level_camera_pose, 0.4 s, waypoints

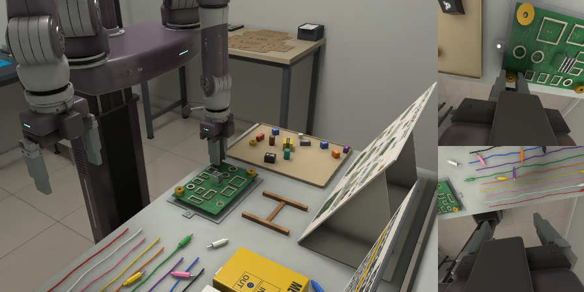R -264 362 560, 0 100 1, -57 1 -82, 94. L -14 565 926, 0 100 -1, -56 0 -83, 23. Base. Camera 606, -1 50 87, 100 2 0
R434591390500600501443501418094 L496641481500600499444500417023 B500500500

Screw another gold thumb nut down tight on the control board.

R434591390500600500443500418094 L496641481500600499435500424018 B501500500
